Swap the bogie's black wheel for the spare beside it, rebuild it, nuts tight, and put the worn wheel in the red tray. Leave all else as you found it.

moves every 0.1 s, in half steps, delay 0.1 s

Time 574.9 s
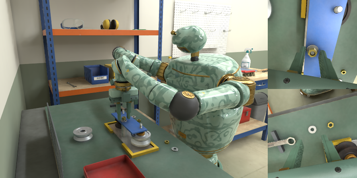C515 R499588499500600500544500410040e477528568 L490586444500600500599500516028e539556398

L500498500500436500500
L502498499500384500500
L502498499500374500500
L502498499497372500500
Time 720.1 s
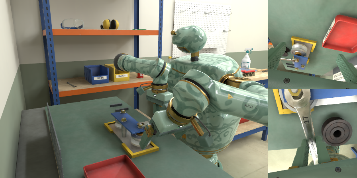C515 R526589443500600500444500583017e486534504 L519575380475583550410500456109e602549362

R514498476500534500500
R516496472498536501500
R514496470497538500500
R513496469497536500500
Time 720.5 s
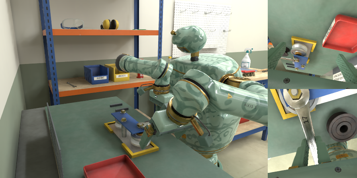C515 R528589438500600501465499594017e490535499 L519575380475583550410500456109e602549362

R510496468497536500500
R507496468499534498500
R505496478500522500500
hold
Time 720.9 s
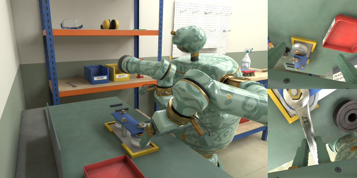C515 R530589433500600501488499599017e493535495 L519575380475583550410500456109e602549362

R501496494497502500500
hold
hold
R501498502497494500500
R504498507497490500500
